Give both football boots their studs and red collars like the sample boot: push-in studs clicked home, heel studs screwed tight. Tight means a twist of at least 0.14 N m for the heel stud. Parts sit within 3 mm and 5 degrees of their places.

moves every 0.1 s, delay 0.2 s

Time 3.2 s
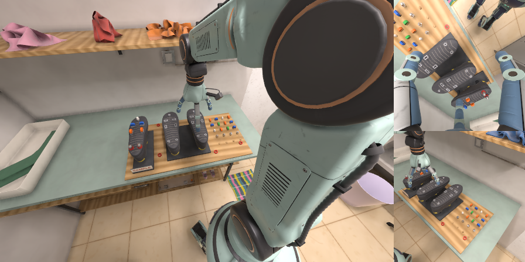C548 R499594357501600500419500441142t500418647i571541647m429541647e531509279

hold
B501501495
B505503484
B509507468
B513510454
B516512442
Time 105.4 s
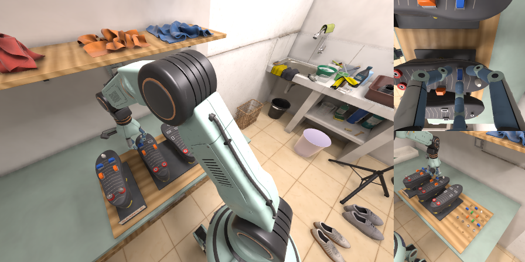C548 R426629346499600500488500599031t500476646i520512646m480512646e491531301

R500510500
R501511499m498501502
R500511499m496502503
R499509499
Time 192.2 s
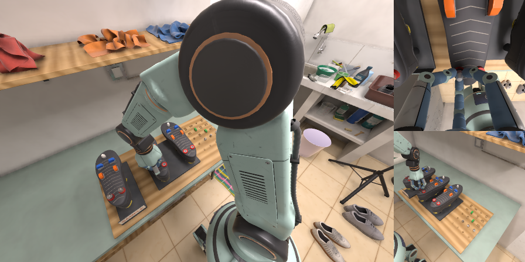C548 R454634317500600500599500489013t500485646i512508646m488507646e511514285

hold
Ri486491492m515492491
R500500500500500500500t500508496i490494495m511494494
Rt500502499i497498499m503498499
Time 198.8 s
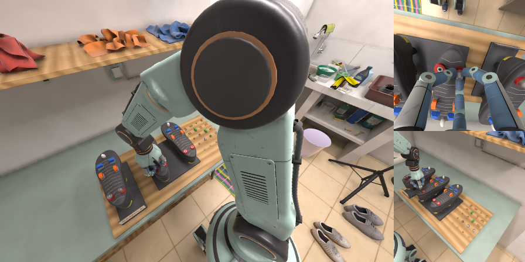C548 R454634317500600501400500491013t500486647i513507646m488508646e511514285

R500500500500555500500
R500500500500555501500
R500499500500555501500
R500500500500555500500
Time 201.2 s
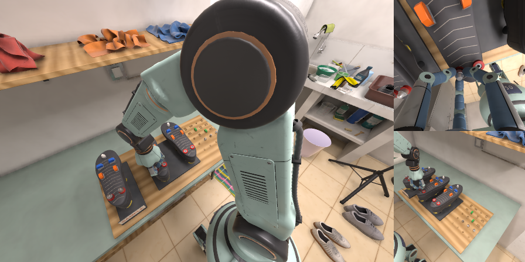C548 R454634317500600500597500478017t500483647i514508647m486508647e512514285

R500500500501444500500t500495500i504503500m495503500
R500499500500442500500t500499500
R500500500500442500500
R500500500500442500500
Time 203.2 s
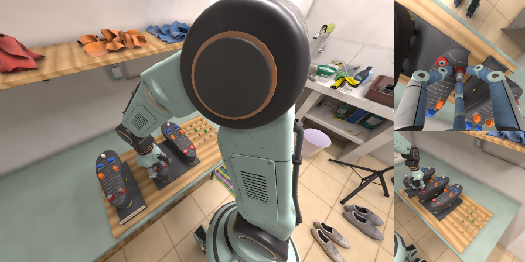C548 R454634317501600500440501420032t500476647i521512647m479512647e511514285

R500500500500442500500
R500500500500443500500
R500500500500443500500
R500500500500446500500
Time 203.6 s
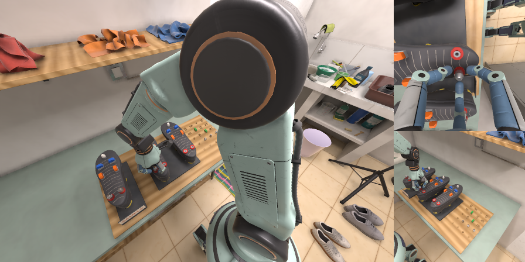C548 R454634317500600500524500403032t500476647i521512647m479512647e511514285

R500500500500466500500
R500500500500488500500
hold
hold
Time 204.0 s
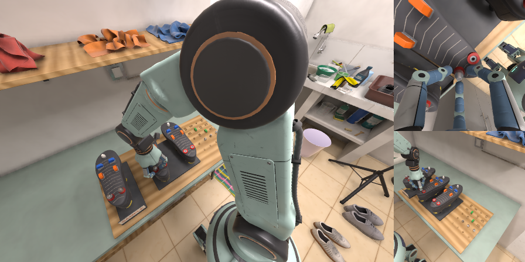C548 R454634317500600500576500435032t500476647i521512647m479512647e511514285

Rt500505500i496497500m505497500
hold
Rt500506500i496497500m505497500
Rt500506500i495498500m505497500
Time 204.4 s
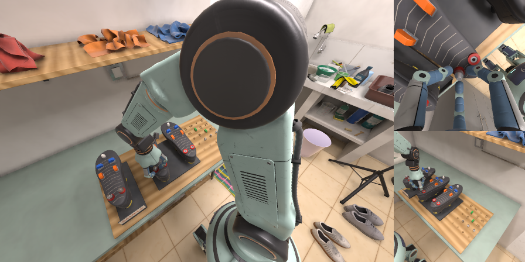C548 R454634317500600500577500436026t500479647i518510647m482511647e511514285

Rt500505500i495498500m505497500
Rt500506500i495498500m505497500
Rt500500499i495497500m501499500
Rt500504498i497498498m505497497
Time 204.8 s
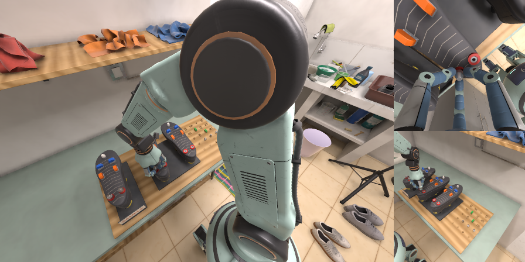C548 R454634317500600500577500436016t500484648i514508647m486508648e511514285

Rt500509496i491494495m511494494
Rt500512495i489493493m514492492
Rm513493493
R500500500
hold
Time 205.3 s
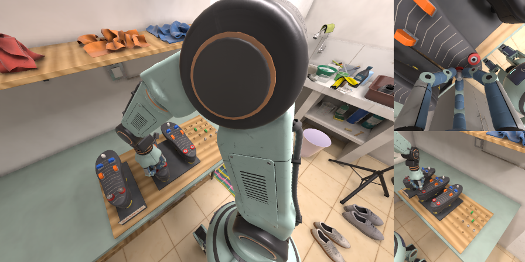C548 R454634317500600500577500436014t500485647i513507647m487508647e511514285

Rm512492493
R500500500500504500500
R500500500500523500500
R500500500500544500500
R500500500500553500500i488494493m512491493
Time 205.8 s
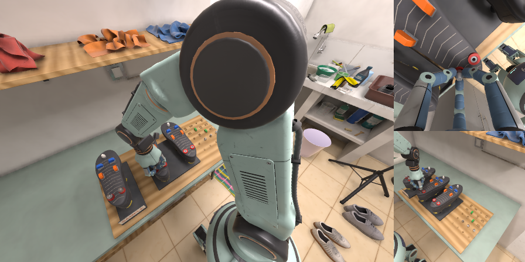C548 R454634317500600500572500430013t500485647i513507647m487508647e511514285

R500500500500554500500t500512494i486493492m514490492
R500500500500555500500t500513494i484492491m515489491
R500500500500554500500t500514493i484492490m516489490
R500500500500554500500
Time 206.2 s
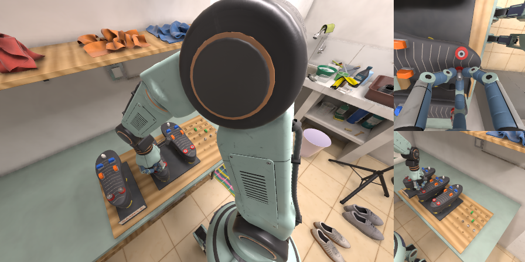C548 R454634317500600500500500400013t500485647i513507646m488508647e511514285

R500500500500555500500
R500500500500555500500
R500500500500555500500
R500500500500556500500
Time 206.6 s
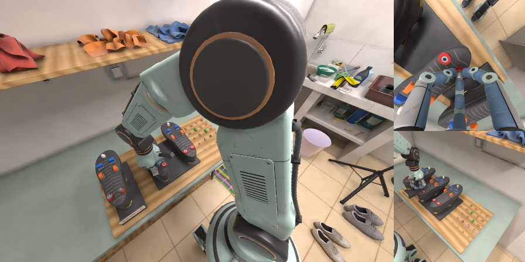C548 R454634317500600501426501432013t500485647i512507646m488508647e511514285

R500500500500555500500
R500500500500555500500
R500500500500554500500
R500500500500554501500m515488490
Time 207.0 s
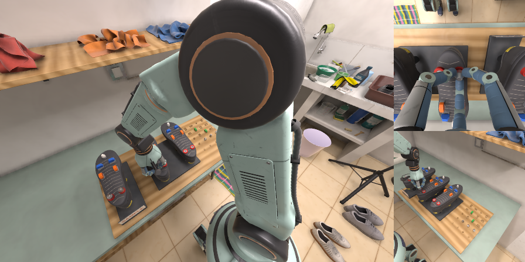C548 R454634317501600501401501510013t500485647i512507646m488508647e511514285

R500500500500554501500
R500500500500555500500
R500500500500555500500
R500500499500554500500
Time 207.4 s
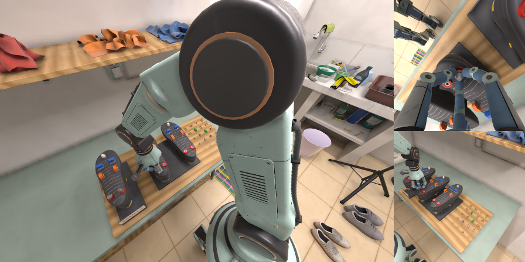C548 R454634317500600500441500581013t500485647i512507646m488508647e511514285

R500500499500555500500
R500500500500555500500
R500500500500555500500
R500500500501554500500
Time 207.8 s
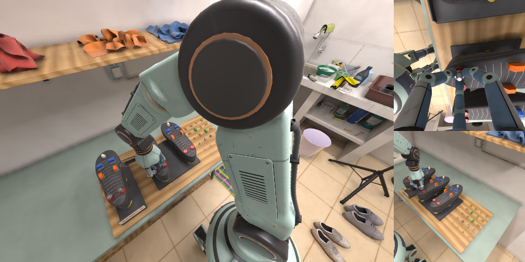C548 R454635317501600500521500598013t500486647i512507646m488508647e511514285

R500500500501554500500
R500500499500554501500
R500500500500555501500
R500500500500555500500
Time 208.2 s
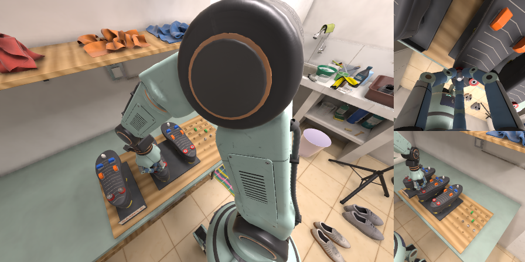C548 R454635317501600500586499551013t500486647i512507646m488508647e511514285

R500500500500551500500
R500500500500532500500
hold
hold
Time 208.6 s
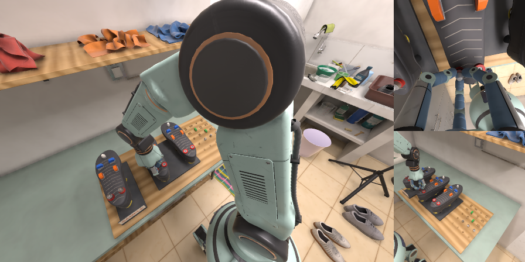C548 R454635317500600500597500477013t500486647i512507646m488508647e511514285

R500500500500500500500
Rt500510495i487494493m511490493
Rt500503499i496498498m504497498
R500499500t500499500i501500500m499501500
R500499500500496500500t500497500i503502500m497502500
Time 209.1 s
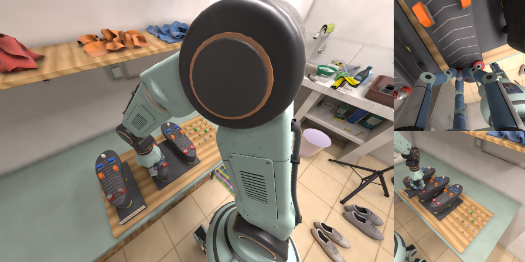C548 R454635317500600500596500473014t500485647i513507646m487508647e511514285

R500499499500488500500t500495500i504502500m496502500
R500500499500469500500t500491500i508505500m492504500
R500500500500451500500t500493500i506503500m494503500
R500500500500444500500t500497499i503502500
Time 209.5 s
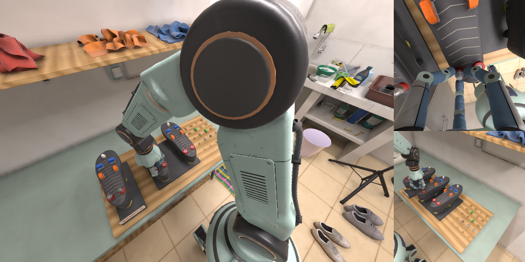C548 R454634317500600500600500497024t500479647i517510646m483510647e511514285

R500500500500442500500
R500500500500441500500
R500500500500442500500
R500500500500442500500
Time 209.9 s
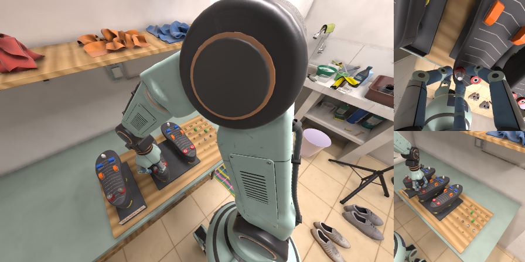C548 R454634317500600500567500574032t500476646i521512646m479512647e511514285

R500500500500441500500
R500500500500442500500t500500501
R500500500500443500500
R500500500500443500500
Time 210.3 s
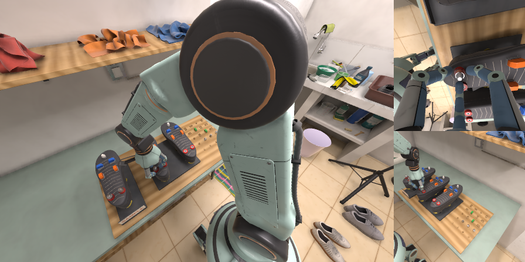C548 R454634317500600500484500599032t500476646i520512646m479512647e511514285

R500500500500442500500
R500500500500442500500
R500500501500442500500
R500500501500443500500
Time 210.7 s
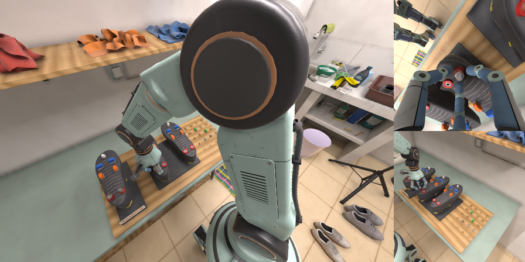C548 R454634317500600500413500550032t500476647i520512646m479512647e511514285

R500500500500442500500
R500500499500442500500
R500500500500442500500
R500500500500442500500
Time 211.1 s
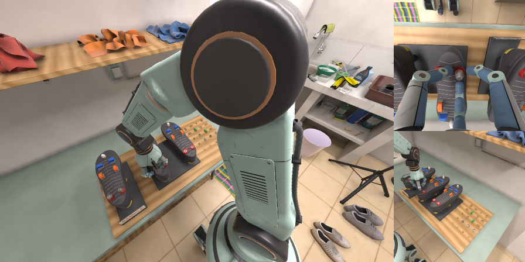C548 R454634317500600500407500464032t500476647i520512646m479512647e511514285

R500500500500442500500
R500500500501443500500
R500500500501442500500
R500500500500441500500
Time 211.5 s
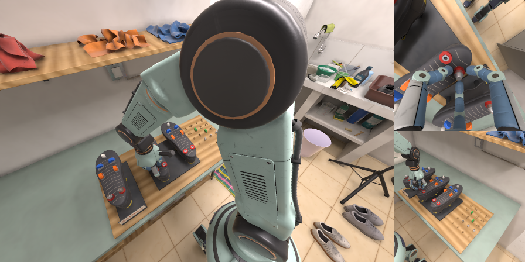C548 R454634317500600500468500405032t500476647i520512646m479512647e511514285

R500500500500442500500
R500500500500443500500
R500500500500446500500
R500500500500466500500
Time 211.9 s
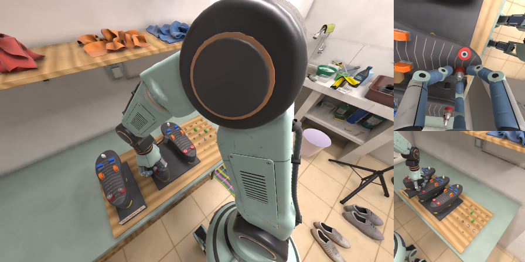C548 R454634317500600500553500415032t500476647i520512646m479512647e511514285

R500500500500489500500
hold
hold
Rt500506500i496498501m505497500
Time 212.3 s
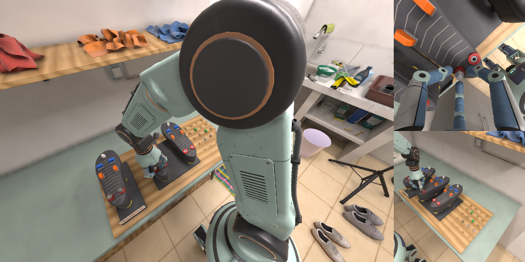C548 R454634317500600500576500435032t500476647i520512646m479512647e511514285

hold
R500501500t500506500i496497500m505497500
Rt500506500i494497500m505497500
Rt500506500i494497500m505497500
Rt500501500i495497500m505497500
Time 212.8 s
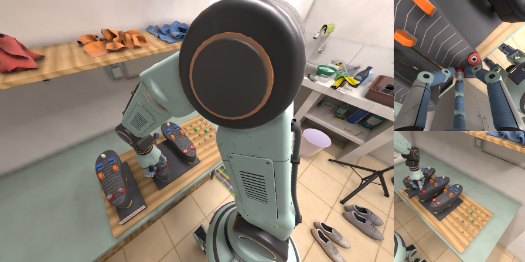C548 R454634317500600500576500435019t500483647i516509647m485509647e511514285

Rt500500499i499499499m503498499
Rt500508497i492495496m507496496
R500500500t500514494i487492492m512493492
Rt500513494m512493493
hold
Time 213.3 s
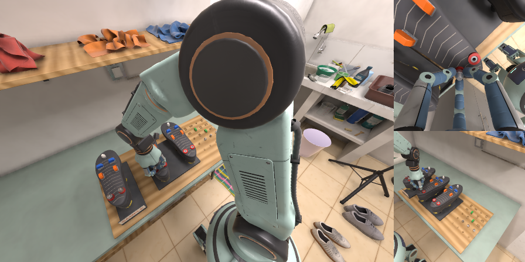C548 R454634317500600500576500435014t500485647i513508647m487507647e511514285

Rt500511495
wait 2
R501500500500512500500
R501500500500534500500
R500500500500550500500
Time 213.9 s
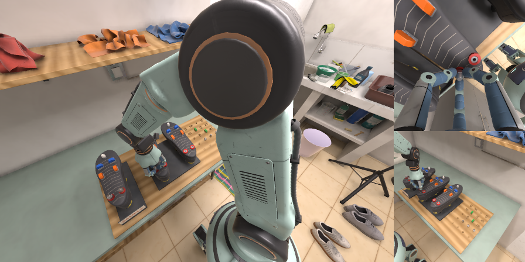C548 R454635317500600500574500433013t500485647i513508647m488508647e511514285

R500500500500555500500t500512494i486492492m513492492
R501500500500555500500t500514493i484491491m514490491
R501500499500555500500t500515492i483490489m515489490
R500500499500555500500i483490490
